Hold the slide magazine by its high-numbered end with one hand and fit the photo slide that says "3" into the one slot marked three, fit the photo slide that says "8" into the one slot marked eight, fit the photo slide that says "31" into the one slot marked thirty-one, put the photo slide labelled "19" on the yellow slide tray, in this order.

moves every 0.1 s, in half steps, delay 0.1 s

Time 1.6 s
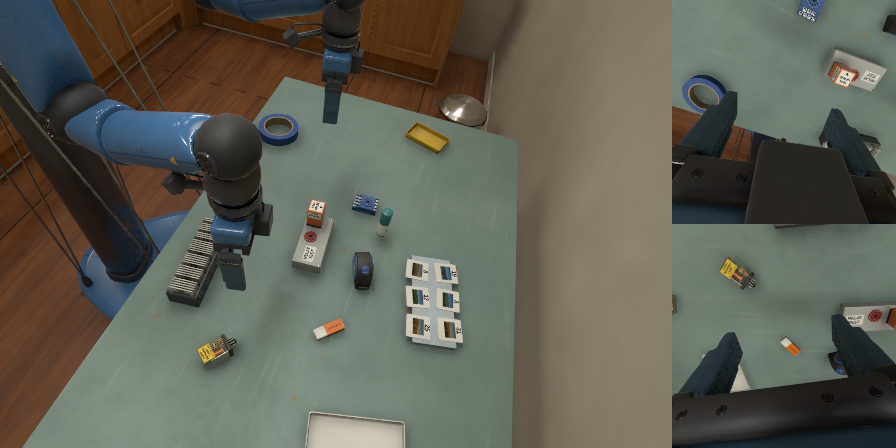C552 R479640339500600500508500600094e414605378 L513629429500600500492500400094e448592469

hold
B500500498
B501500491
B502499482
B504499473
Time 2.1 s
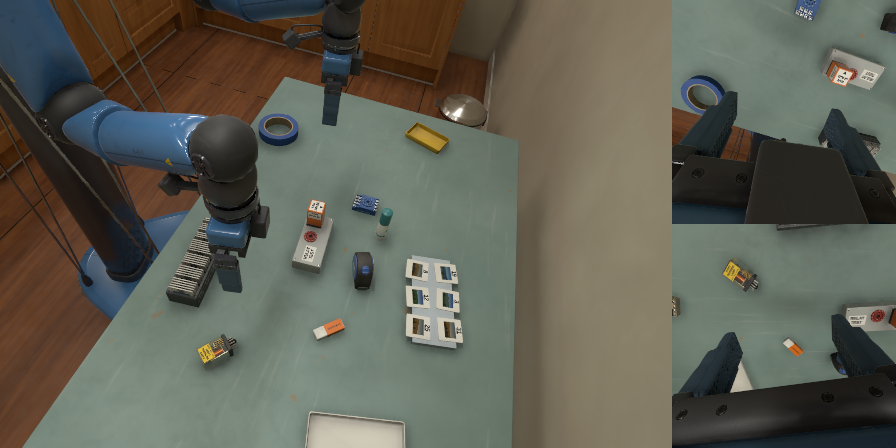C552 R478639338500600500510500600094e413605378 L513629426500600500490500400094e448592469

B505498465
B505498457
B506498449
B507498442
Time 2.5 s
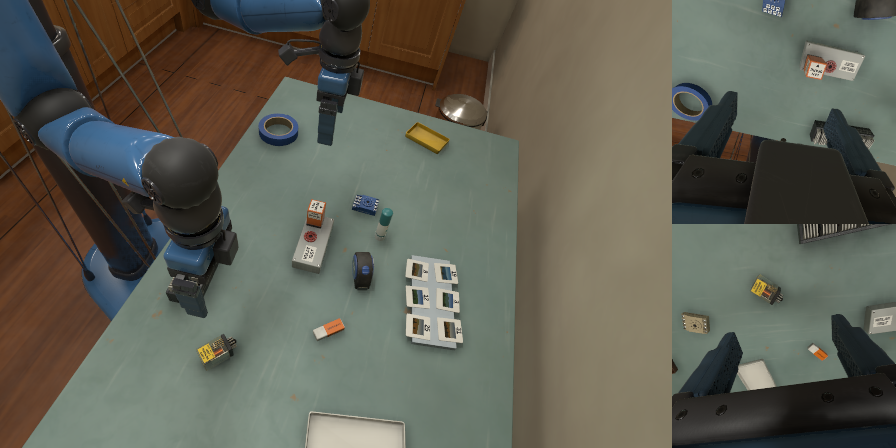C552 R467640326500600500521500598094e408605374 L512629410500600500479500402094e452592460

B508497436
B508497431
B509497426
B509497423
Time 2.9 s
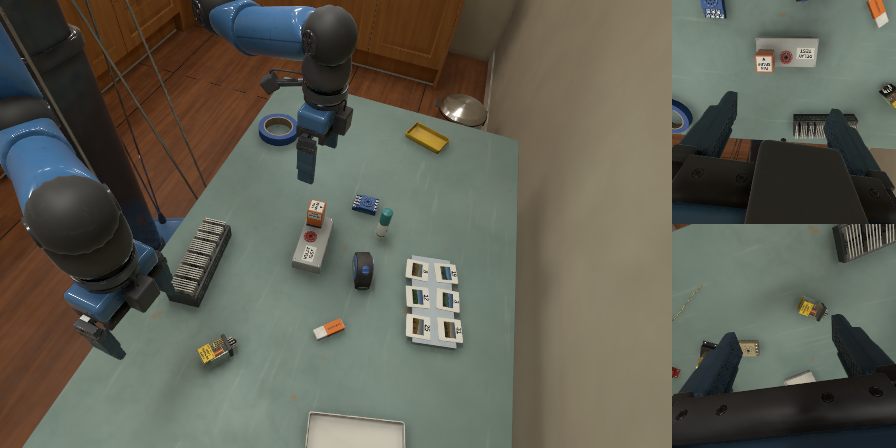C552 R445639310500600500540500591094e397605368 L505629383500600500459500409094e457592445

B509496421
B509496420
B510496420
B510497420
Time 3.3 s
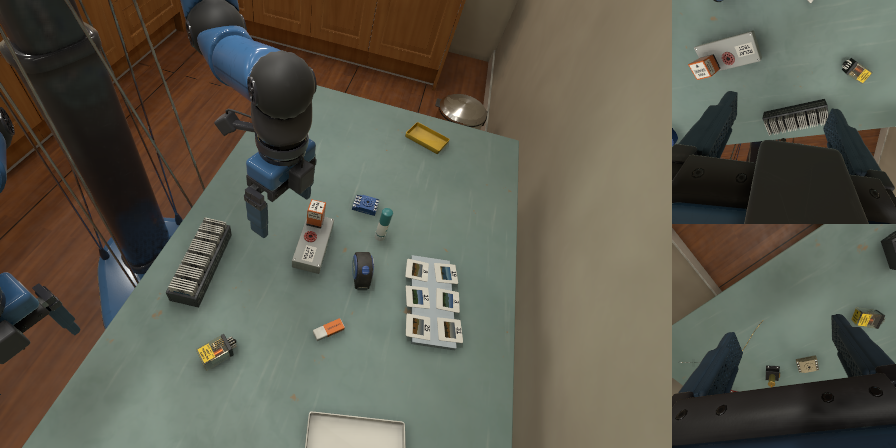C552 R414640296500600500561500579094e382605365 L491629352500600500439500421094e459592424

B509497422
B509497425
B509496429
B508497433
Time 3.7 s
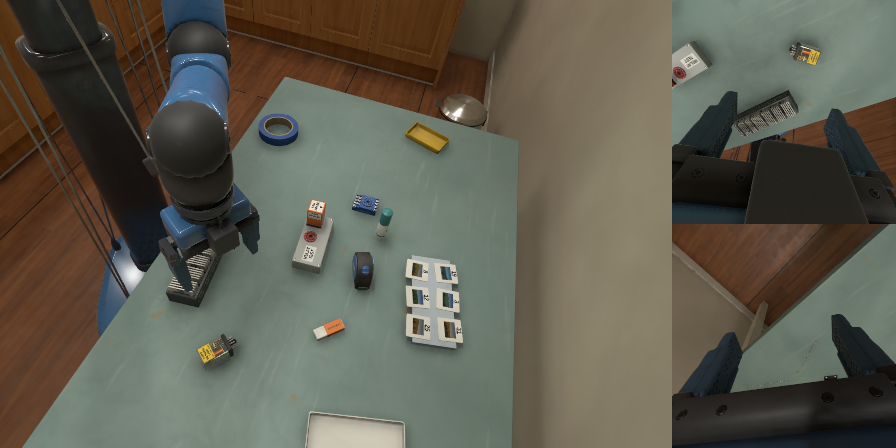C552 R382640290500600500578500562094e368605364 L470629327500600500422500438094e456592404

B507497439
B506498446
B506498453
B505499460
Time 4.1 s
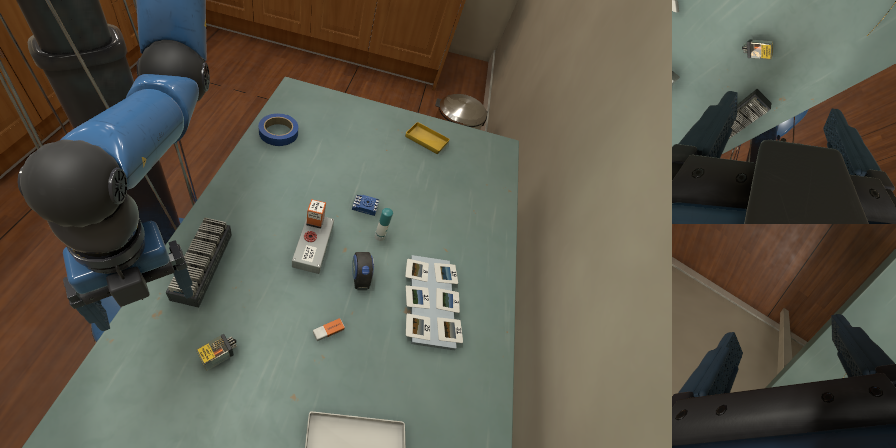C552 R357640291500600500588500547094e356605367 L450629311500600500412500453094e450592389

B504499468
B503499477
B502499487
hold
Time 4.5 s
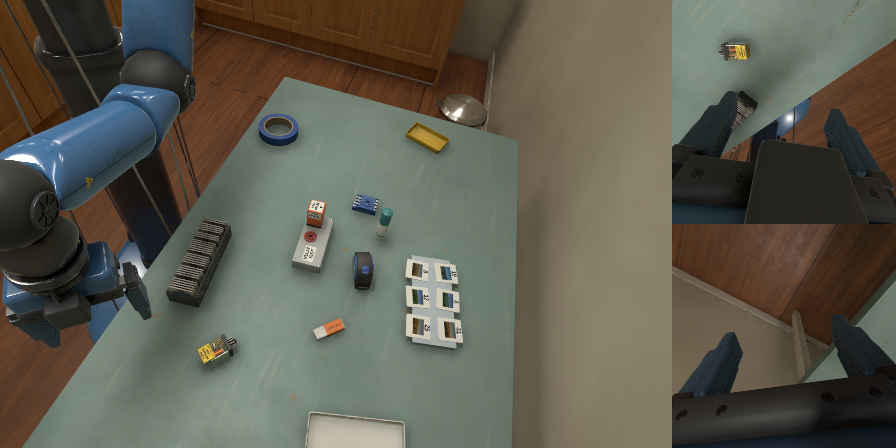C552 R346640293500600500592500539094e350605369 L440629305500600500408500461094e446592382

hold
hold
R524502500502502496490 L522494495500508500462
R550506497505504494500 L548490487500520500500
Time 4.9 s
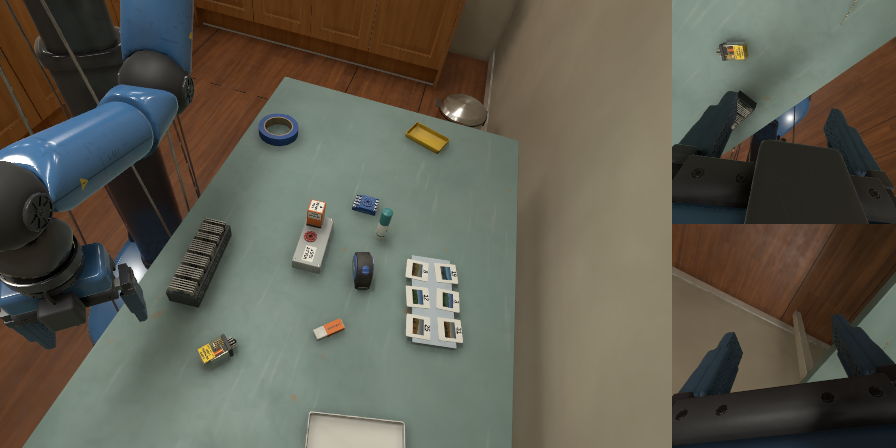C552 R346640293500600500592500539094e349605369 L440628305500600500408500462094e446592381

R584512495509508491500 L581486478500534500500
R612514497510512487500 L608482473500544500500
R627516506513514486500 L625478474500548500500
R630516519517514488500 L627476482500550500500
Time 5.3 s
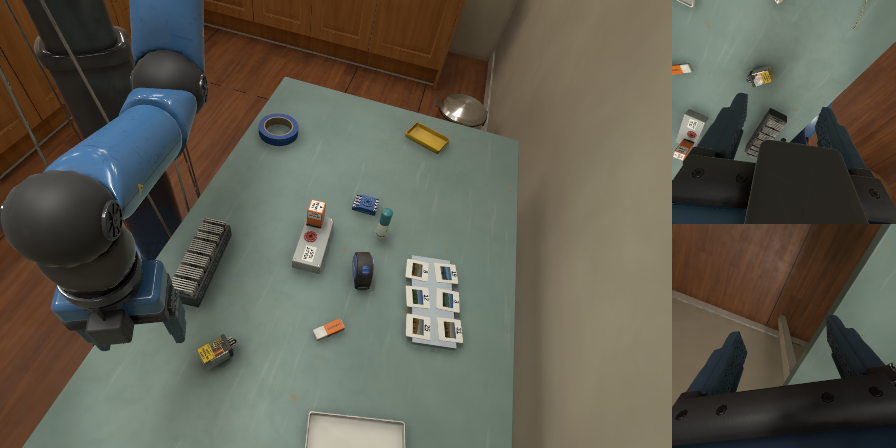C552 R366642292508599507594490532084e352604366 L459625300500600500401500488067e452589377

R628516529518514491500 L628476491500550500500
R624516538519514491500 L626476499500548500500
R619518547521516492500 L625478506499548497500
R618518555522516495500 L626480513499548497500
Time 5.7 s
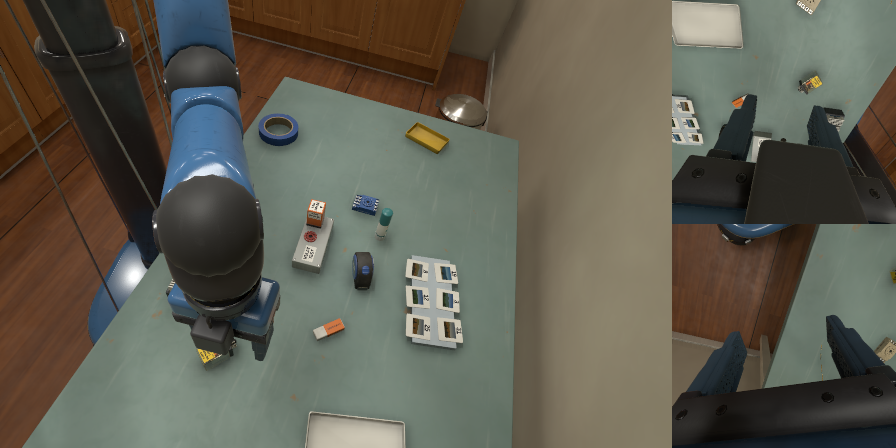C552 R394646299515597520596481519084e359603363 L488620298499600500403499525056e465584372

R614520564525516498500 L628482520500548500500
R608522571526516501500 L627482526500548500500
R605522578527516504500 L625484534499548497500
R599522586526516506500 L623484540499548497500
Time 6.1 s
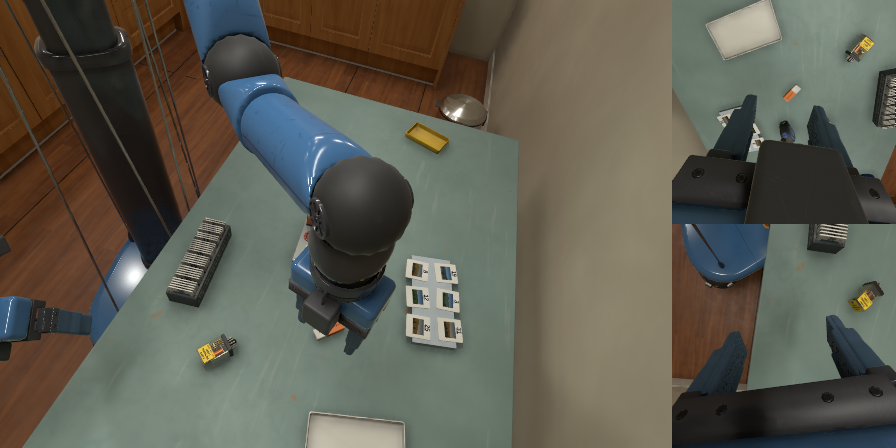C552 R418651314518592535598479504084e366602362 L516616303499600500419499558056e479578371

R589522592526514510500 L619486547500548500500
R582522598525514512500 L616486554500546500500
R576524602526516515500 L613488560501546498500
R566522599525514516500 L611488565501546498500
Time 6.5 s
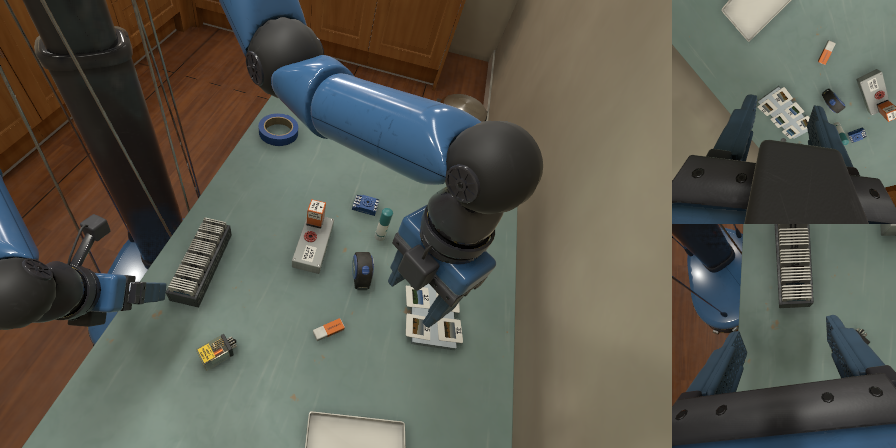C552 R437657334515585551599489490084e374600363 L542613314499600500444499583056e493573374

R549516578518510513500 L607490572500546500500
R530510554512508508500 L603490577498544499500
R514504526507504503500 L599492581498544499500
L594490586501544498500
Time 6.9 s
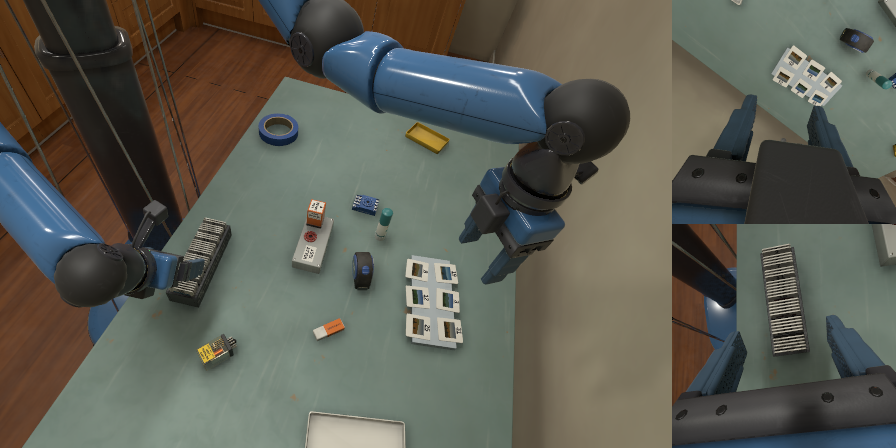C552 R446660349511579560598500482084e379599365 L566612330499600500476500597056e505568381

R500498500 L588492590501544498500
L581492586501542498500
L562494571500532500500
L541494550500522500500
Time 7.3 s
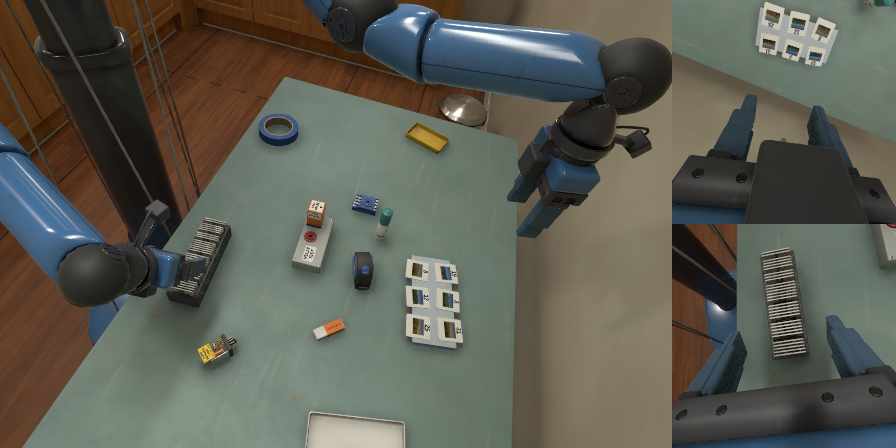C552 R447660350511579561598500482084e380599365 L583610347500600500505500600056e516562389

L519498525
hold
L498498499501500498500
hold
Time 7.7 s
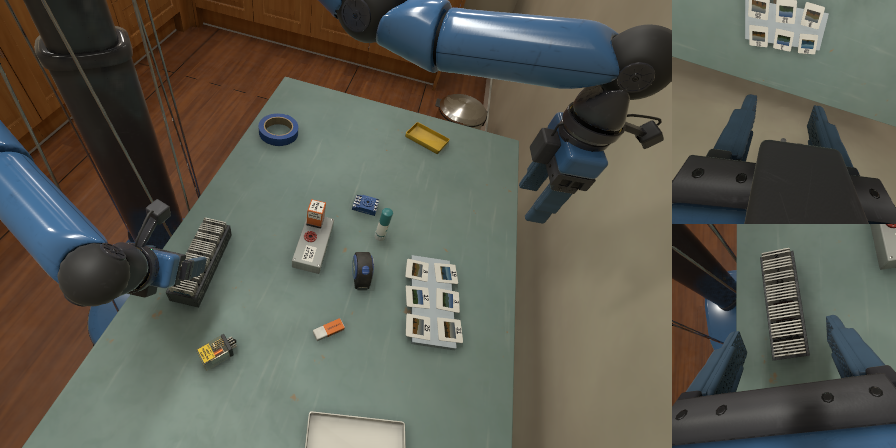C552 R447660350511579561598500482084e380599365 L588610354500600500514500599056e519560392

hold
L500502500
R502510501e500510500 L499510502e500512500
R500528500e500528500 L499526502e500528500
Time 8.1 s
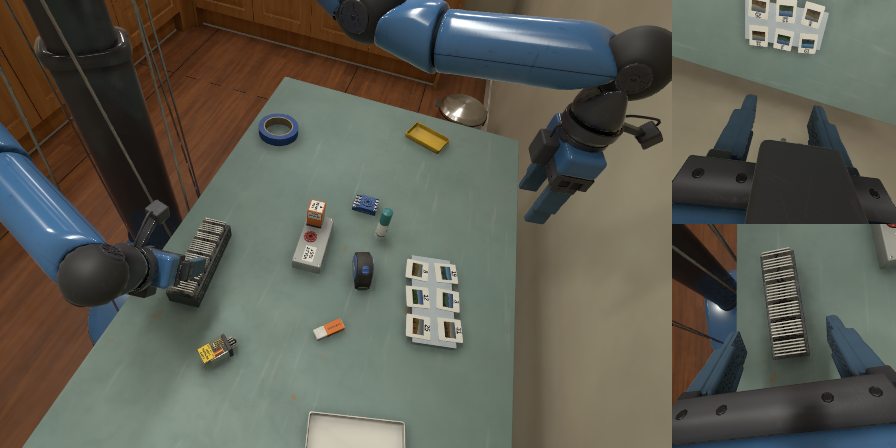C552 R447660350511579561598500482084e380599365 L588610354500600501515499599056e519560392

R500542500e500540500 L500542500e500540500
R500548500e500542500 L501548498e500544500
R500546500e500542500 L501546498e500544500
R497538501e497544501 L500538500e500542500
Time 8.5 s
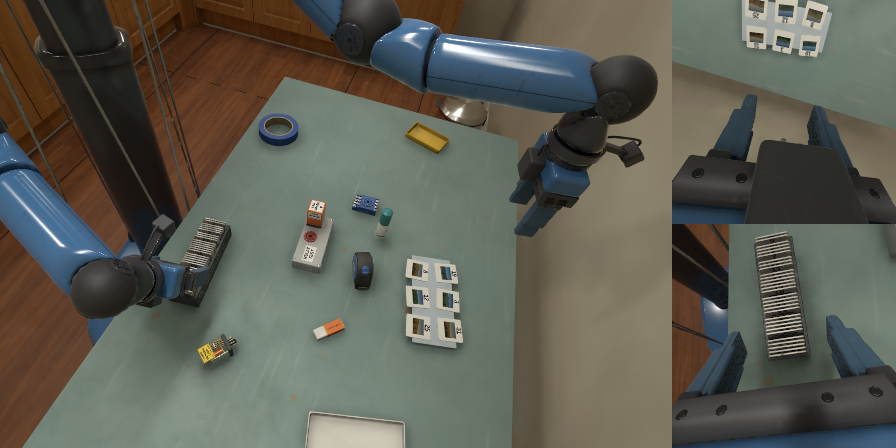C552 R447670350511579561598500482084e380606364 L588620354500600501515499599056e519568392

R499522502e497534501 L499522502e500532500
hold
R500500500
hold
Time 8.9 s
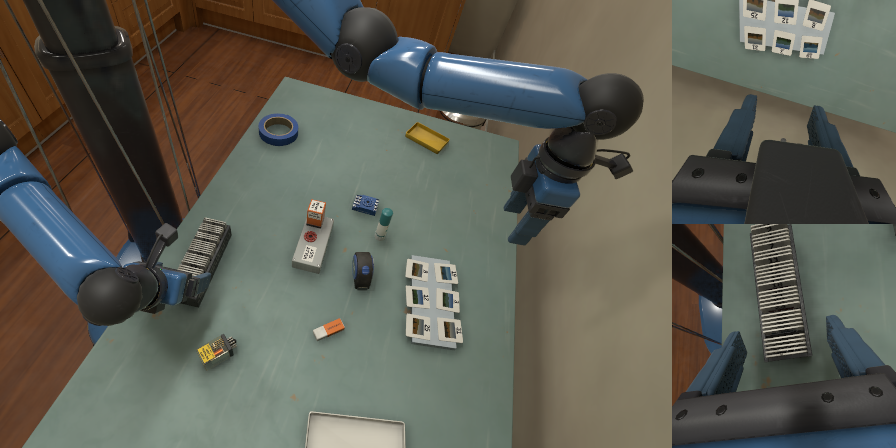C552 R447674350511579561598500482084e380613365 L588624354500600501515499599056e519575392

L498500499
hold
R500504500 L500500500
R498514499500502500500
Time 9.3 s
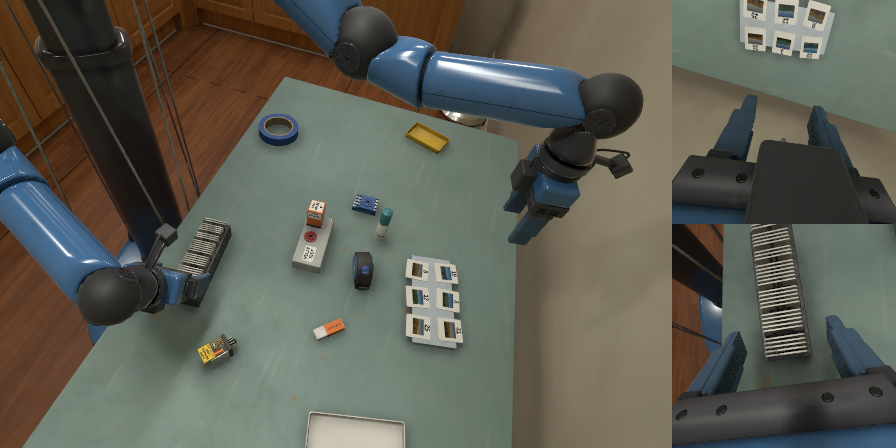C552 R447674350511579561598500482084e380613365 L588624353500600501515499599056e519574392

R496528498
R495542497
R496548498500502500500
R498548499
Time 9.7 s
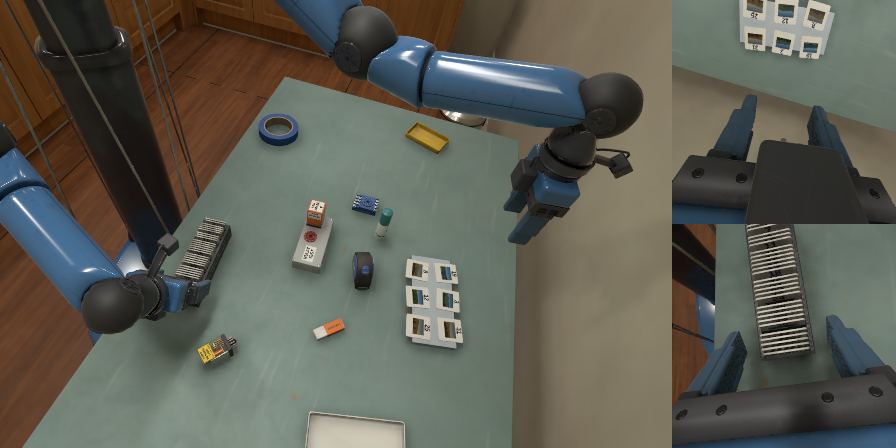C552 R446681349511579561598500481084e381612364 L588624354500600501515499599056e519574392

R500538500
R500524500
R500514500
hold
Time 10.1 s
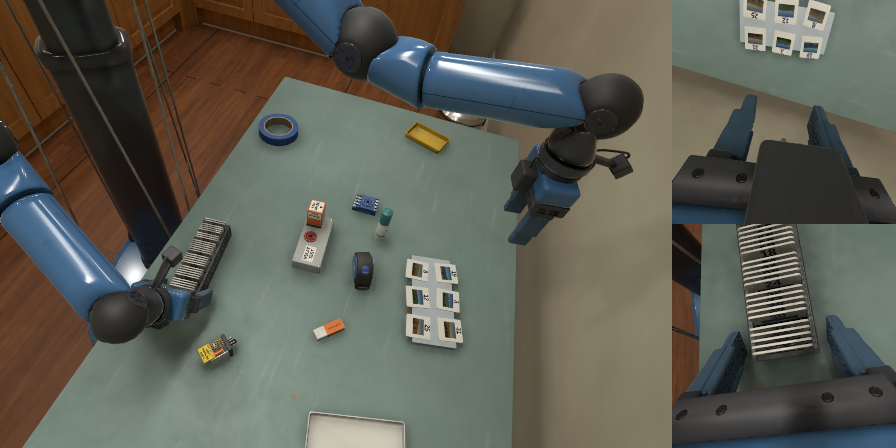C552 R446689349512579561598500481084e383611361 L588624353500600501515499599056e519574392

hold
hold
R500500500500500500460
R500500500500500500460
R500498500500500500460
